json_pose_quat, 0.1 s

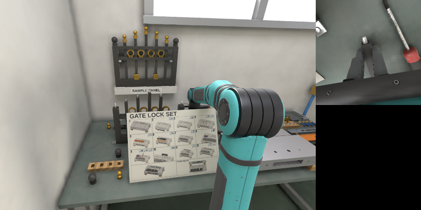R 587 -292 33, 0 -1 -100, 82 -57 1, 16. Base. Camera -70 323 615, 78 -44 -44, -47 -88 3
{"arm": {"position": [0.587, -0.292, 0.033], "rotation": [0.005, 0.886, 0.463, 0.000], "gripper": 0.016}, "base": [0.000, 0.000, 0.000]}

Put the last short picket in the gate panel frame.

{"arm": {"position": [0.578, -0.305, 0.094], "rotation": [0.042, 0.883, 0.461, -0.075], "gripper": 0.015}}
